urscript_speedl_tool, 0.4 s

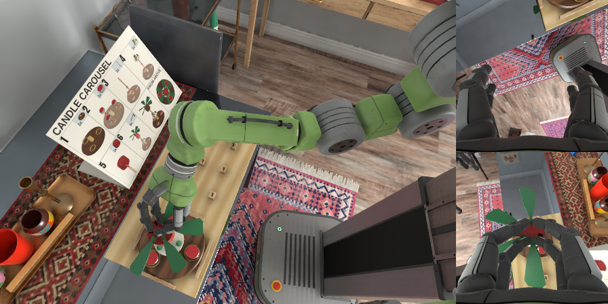R -126 622 131, -34 78 -53, -86 -2 52, 4, tips 18 -11 144, 18 9 145, -18 10 146, -18 -8 147. L -28 693 -109, -2 100 1, 70 1 71, 126, tips 18 74 147, 18 -74 147, -18 -74 147, -18 74 147. Base. Camera 894, 3 90 44, 100 -4 0

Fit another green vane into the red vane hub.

speedl(in_tool([-0.005, -0.002, -0.001, -0.44, 0.09, 0.54]), a=5) # right
rq_move(255) # right
set_thumb([0.000, 0.061, -0.032]) # right
set_index([0.000, -0.082, -0.052]) # right
set_middle([0.000, -0.077, -0.054]) # right
set_ring([0.000, 0.080, -0.057]) # right
speedl(in_tool([0.000, 0.001, -0.001, 0.00, 0.00, 0.00]), a=5) # left
rq_move(0) # left
set_thumb([0.000, 0.000, 0.000]) # left
set_index([0.000, 0.000, 0.000]) # left
set_middle([0.000, 0.000, 0.000]) # left
set_ring([0.000, 0.000, 0.000]) # left
set_base([0.000, 0.000, 0.000])
